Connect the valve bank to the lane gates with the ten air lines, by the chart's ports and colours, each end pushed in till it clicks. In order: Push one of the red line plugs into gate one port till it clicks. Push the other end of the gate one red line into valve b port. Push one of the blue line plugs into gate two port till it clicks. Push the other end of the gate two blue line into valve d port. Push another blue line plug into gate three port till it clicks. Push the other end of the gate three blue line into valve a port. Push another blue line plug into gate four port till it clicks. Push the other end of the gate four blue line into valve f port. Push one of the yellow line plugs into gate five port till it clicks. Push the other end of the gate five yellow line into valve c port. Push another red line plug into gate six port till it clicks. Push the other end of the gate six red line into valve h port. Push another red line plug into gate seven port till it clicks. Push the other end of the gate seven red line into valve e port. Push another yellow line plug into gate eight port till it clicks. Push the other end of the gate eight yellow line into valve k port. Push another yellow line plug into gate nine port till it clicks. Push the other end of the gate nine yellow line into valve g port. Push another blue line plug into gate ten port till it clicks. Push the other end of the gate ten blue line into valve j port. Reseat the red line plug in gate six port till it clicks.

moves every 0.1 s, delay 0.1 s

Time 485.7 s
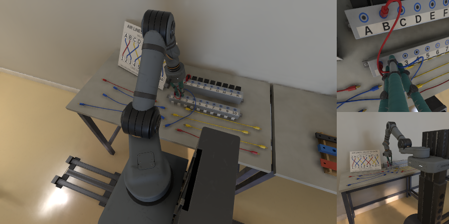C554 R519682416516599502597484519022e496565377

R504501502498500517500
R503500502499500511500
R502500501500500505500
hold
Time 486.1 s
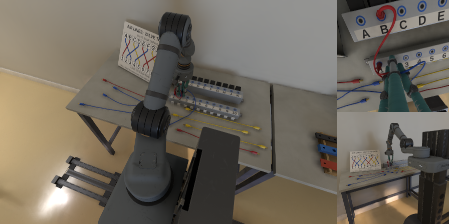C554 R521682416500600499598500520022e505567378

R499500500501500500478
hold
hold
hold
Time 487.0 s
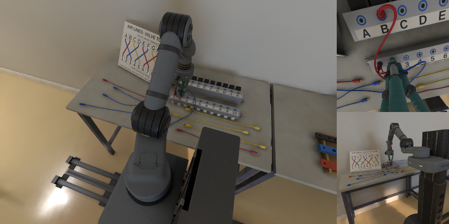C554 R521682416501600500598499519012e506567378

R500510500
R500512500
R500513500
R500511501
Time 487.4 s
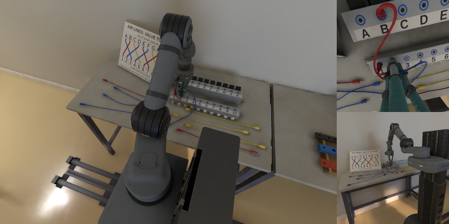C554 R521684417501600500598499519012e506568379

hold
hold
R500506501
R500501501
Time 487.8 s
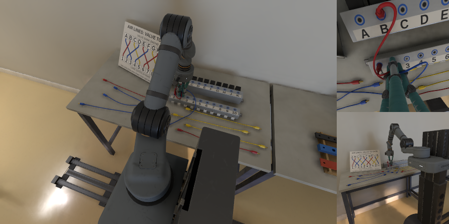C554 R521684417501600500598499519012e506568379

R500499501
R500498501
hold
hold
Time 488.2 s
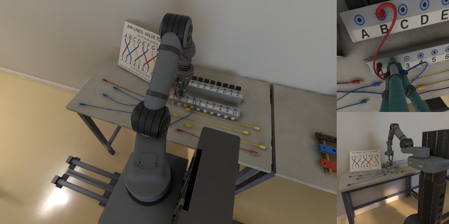C555 R521684416500600500598500519012e506568378

hold
hold
hold
hold
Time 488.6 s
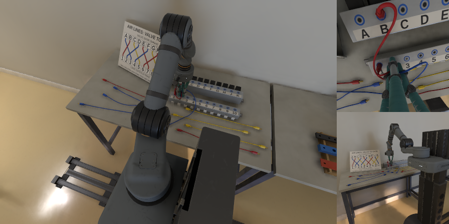C555 R521684416500600500598500519012e506568378

hold
hold
hold
hold
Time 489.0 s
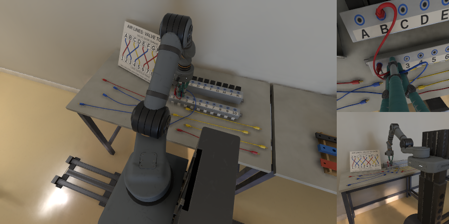C555 R521684416500600500598500519012e506568378

hold
hold
hold
hold
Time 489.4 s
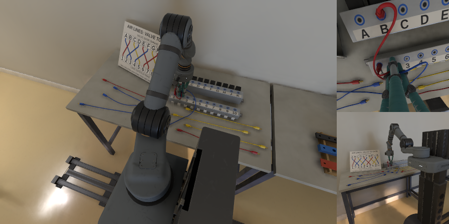C555 R521684416500600500598500519012e506568378

hold
hold
hold
hold
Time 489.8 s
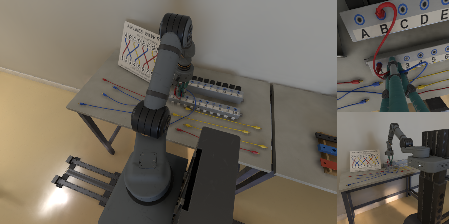C555 R521684416500600500598500519012e506568378

hold
R500498501500500500515
hold
hold
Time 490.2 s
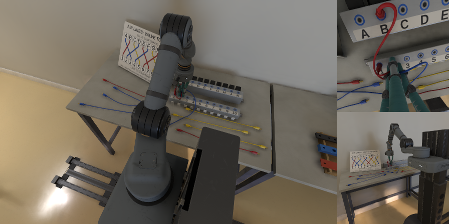C554 R521683416501600500598500519017e506568378

hold
hold
hold
R499492499500500500503
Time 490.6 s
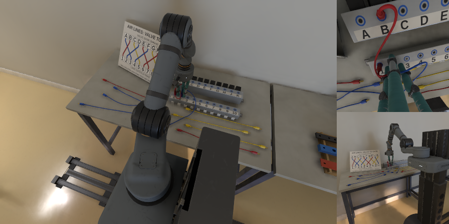C554 R521683416501600500598500519027e506568378

R499476497
R498461496
R498453495
R496452493499500503500
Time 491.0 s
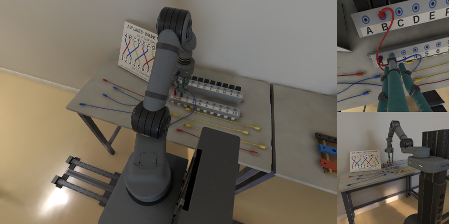C554 R520668415501600500598499519030e503559371

R492457488498500509500
R487463482497501514500
R483470477497502517500
R477476473497502519500
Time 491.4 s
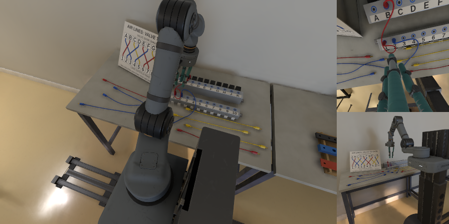C554 R515651407483599498597517518030e506551361

R473480470496502519500
R472485468496502519500
R470491467496502519500
R470497467497502519500
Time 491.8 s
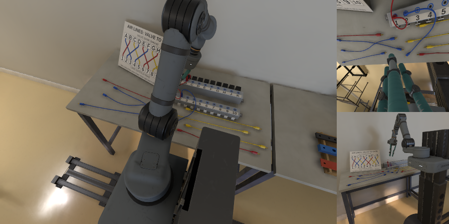C554 R502645394457590495589543514030e510547354

R470503468497502519500
R472509471496502519500
R475516476496502519500
R479523481497502517500
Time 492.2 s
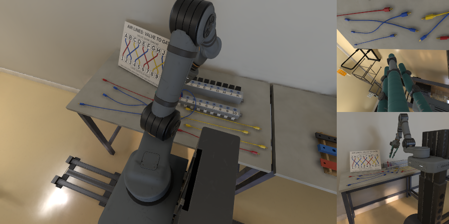C554 R490649381434575493574566509030e517550355

R484528487498501513500
R489524492498501509500
R495512497
R500502499500500500500
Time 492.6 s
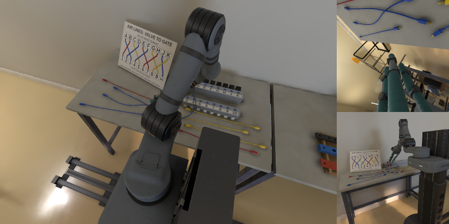C555 R485658377423564492564577506030e525559362

hold
hold
hold
R515505500499496505500
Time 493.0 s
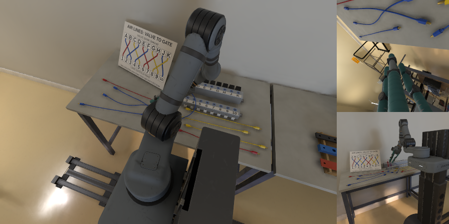C555 R485658377424564492564576506030e525558362

R531511499498492510500
R541517499497491511500
R542520498498492509500
R539524497498493508500
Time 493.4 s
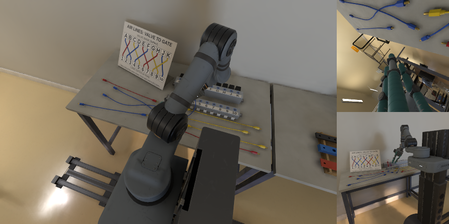C555 R501664376417552480551585511030e541576368

R535528496498494508500
R530535496499494508500e522561505
R523539496499494507500e512567505
R510538496499495505500e504559504
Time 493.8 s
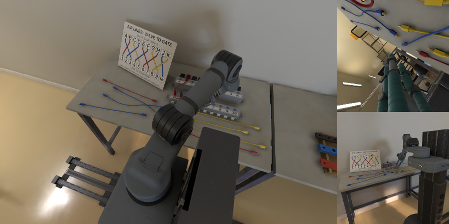C555 R514679375414540470538591513030e552603371

R501533496499496503500
R498520497500498501500
R499507499
hold
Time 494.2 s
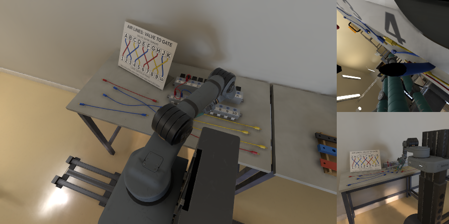C555 R515688374413537466535593513030e552616371

hold
R485503495501499499500
R470507490501498498500
R468509490
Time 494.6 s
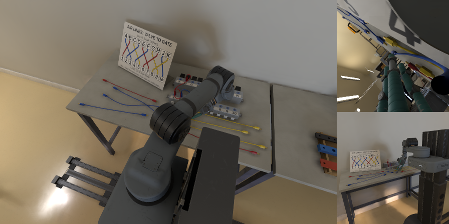C554 R508689371414539466536592514030e548612373

R477511492500499499496
R490510496
R498508499
R500505500
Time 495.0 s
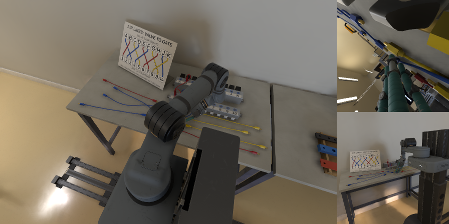C555 R502693369415539465536592515026e546613375

hold
R500503500501500499495
hold
hold
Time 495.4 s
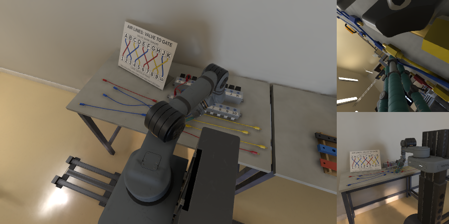C554 R502694370415539466537592515021e546613375

hold
R500502500500500500479
hold
hold
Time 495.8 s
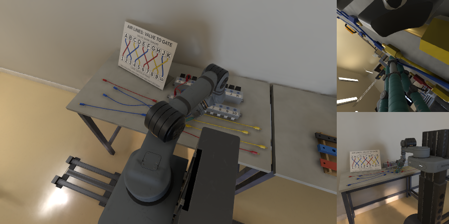C554 R502694370415539466536592515019e546614375

hold
hold
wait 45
R500498500
R500493500
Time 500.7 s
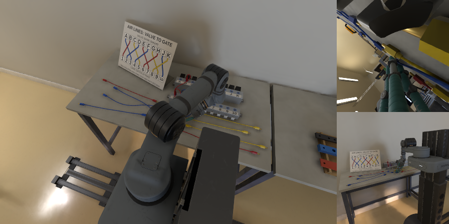C554 R502694369415539466536592515018e546613375

R500485500
R500478500
R500480500
hold
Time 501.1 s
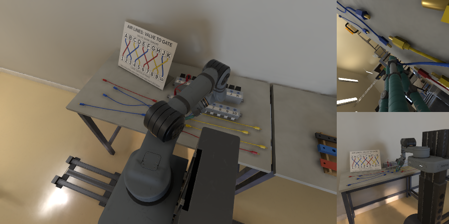C554 R502687370415540466537591515018e546605374

R500498500
hold
hold
hold
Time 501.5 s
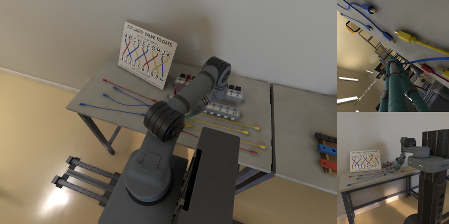C555 R502685369415539466536592515018e546605374

R500485510501501495500
R500471521502502489500
R499470528502502485500
R497476531502503484500
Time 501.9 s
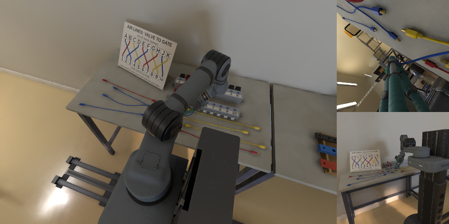C554 R502678375419550469547587516018e538589375

R499481534503504483500
R500483535503505483500
R499485535503504483500
R498486535503504483500
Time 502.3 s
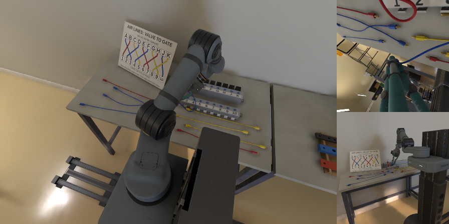C554 R502669390434571476569570515018e524575375

R499486536503504482500
R501486536504504482500
R505487535504504482500
R508488535504504482500
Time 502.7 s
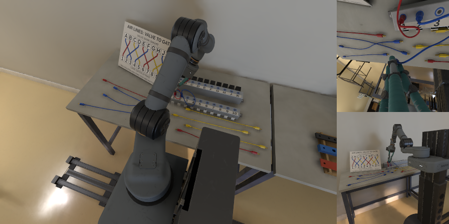C555 R502663406454587483587548514018e511568375

R512490533503504482500
R516491532503504482500
R520493529504504482500
R525495525504504482500
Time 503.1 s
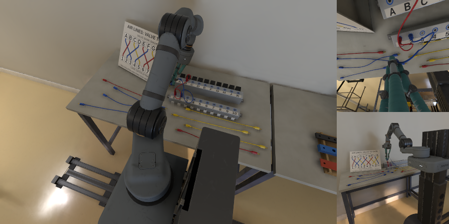C555 R508658421479597489597522509018e503568378

R529497522504504482500
R533499518503504482500
R535501515503504481500
R536502512504504481500
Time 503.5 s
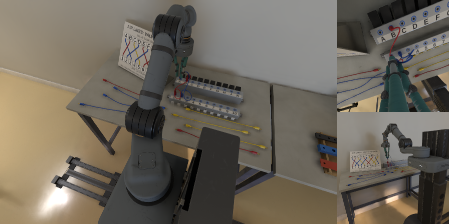C555 R522657430505600494600495503018e499570380

R536505511504503481500
R536508510503503482500
R537515511502503484500
R536521510502503488500
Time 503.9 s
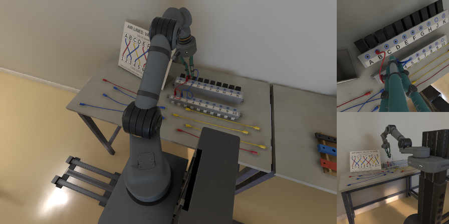C554 R537659435531595498595469497018e497575383

R525524506501501493500
R513523502
R504514500
hold
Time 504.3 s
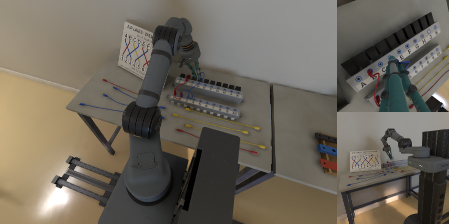C555 R546668438539592499592461495018e499582386

hold
hold
hold
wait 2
R501507498500501500500
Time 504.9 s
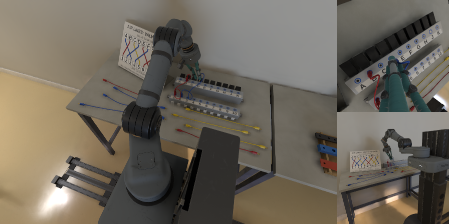C555 R546669437539592499592461495018e499582386

R501512497
R501511498
R500507500
R500506500
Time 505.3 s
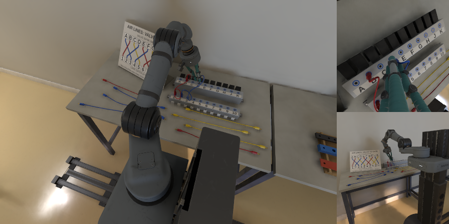C555 R546673437539592498592461494018e500584386

R500506500
R500507500
R500507500
R500506500
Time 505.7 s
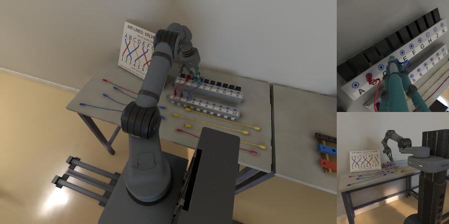C554 R546675437539592499592461494018e500585387

hold
hold
R501501500500500508510
R502500499501500515504
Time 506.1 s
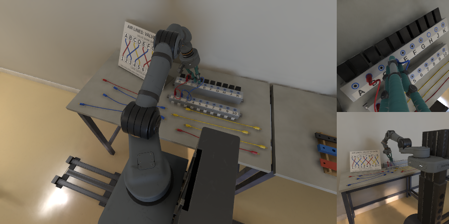C554 R546676437535593498593465494019e502585387

R506500500501500518500
R506499500501500519500
R506500500501500519500
R506501501501500518500
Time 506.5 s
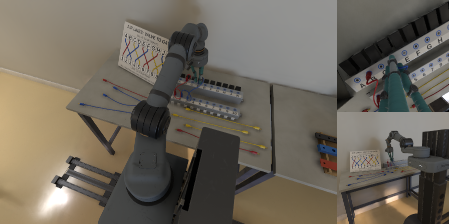C554 R548676436510599499599490493022e517588386

R504501501501500511500
hold
hold
R500499500500500501478
